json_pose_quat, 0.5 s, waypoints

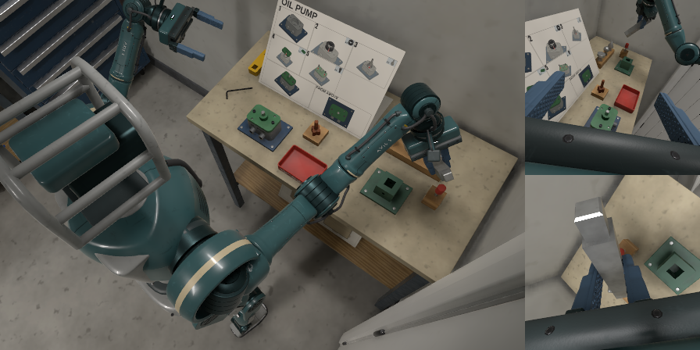R 596 -361 241, 9 -47 -88, -82 46 -33, 25. L 447 279 330, 40 -88 -27, -90 -43 4, 110. Base. Camera 70 -419 1100, 23 36 -90, 72 -69 -9
{"right": {"position": [0.596, -0.361, 0.241], "rotation": [0.077, 0.462, -0.852, 0.236], "gripper": 0.025}, "left": {"position": [0.447, 0.279, 0.330], "rotation": [0.337, 0.679, -0.416, 0.502], "gripper": 0.110}, "base": [0.000, 0.000, 0.000]}

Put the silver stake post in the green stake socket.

{"right": {"position": [0.585, -0.329, 0.236], "rotation": [0.182, 0.559, -0.752, 0.299], "gripper": 0.000}, "left": {"position": [0.446, 0.280, 0.330]}}
